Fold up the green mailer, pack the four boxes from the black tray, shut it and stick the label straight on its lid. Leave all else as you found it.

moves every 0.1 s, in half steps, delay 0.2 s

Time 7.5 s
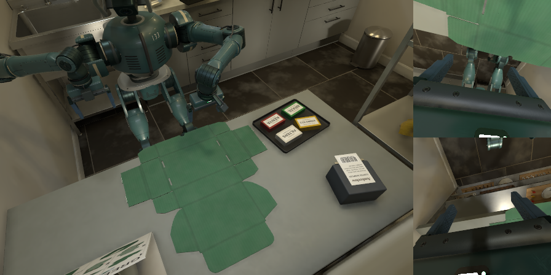C550 R389651416500600500589500545110e315608427 L490663418489597522410500456110e521617477

R527510473510538497460 L477528475500500500470
R555520443518578494460 L455558454
R571526427523596494460 L452584451
R572524429521596492460 L464584464
R572524429521598492460e554492469 L479554481500500500500
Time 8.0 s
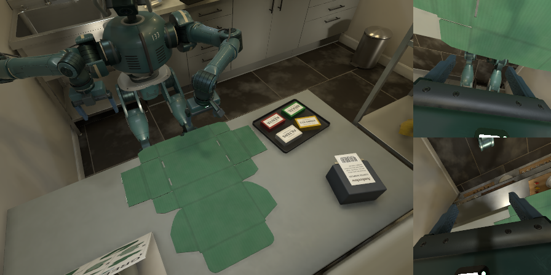C550 R397654409503600508599496512093e323606422 L484671412489597522410500456091e514622470

R572526426520596490460e550492474 L491520491
R574526425516596488460e545498477
R573528423514598485500e541504478
R573532420510598483500
R572534419509598481500
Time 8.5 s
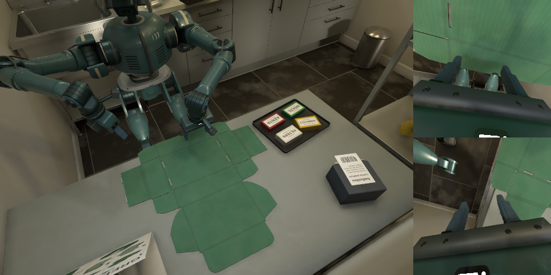C550 R416660390523596515572494431048e336605415 L480680409489597522410500456080e511626467

R570536420505596479500
R568536417499598478500e542492490
R566536418495596476500e553480491
R564536417494594477500
R556534423492588479500
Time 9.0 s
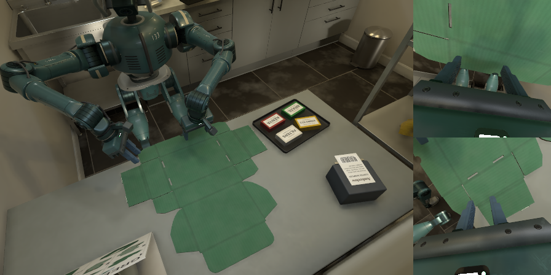C550 R434670369543590490491493401031e347605411 L480680409489597522410500456080e511626467

R550532429490582480500
R547528435492578481500
R544526434492574481500e608502503
R542526438490572483500e590536495
R528520457493552487500e556540492 L500500500
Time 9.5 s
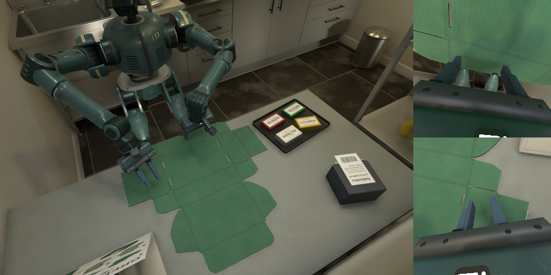C550 R450680349534580451421497439031e373600411 L480680409489597522410500456080e511626467

R512508482
hold
hold
R504516499498500501500e499516496
R508530497e503532490
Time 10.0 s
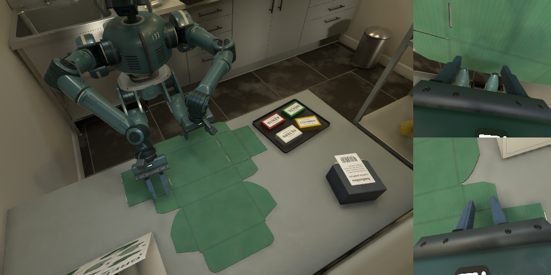C550 R453682343527577442409500459031e380606409 L480680409489597522410500456080e511626467

R505534496e502534489
R502526499e499526491
R498528501
hold
hold
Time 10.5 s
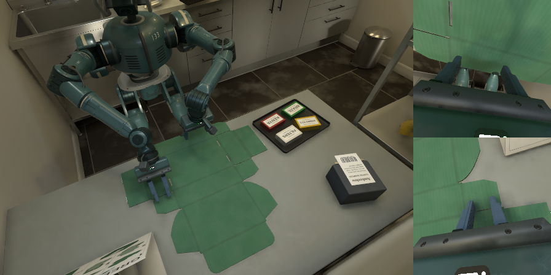C550 R454686343527575440409500459031e380611408 L480680409489597522410500456080e511626467

hold
R491526519e486510495
R482522540e465506493
R467524568505496504500e439510490
R458524582505494504500e421518490
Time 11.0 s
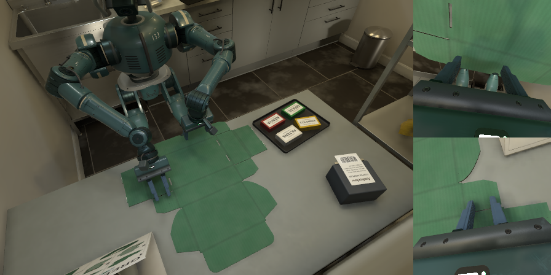C550 R453685346527575440409500459031e376611407 L481680409489597522410500456080e511626467

R458524575505494504500e427528491
R466524556505496504500e447528494
R480524534
hold
R493524510
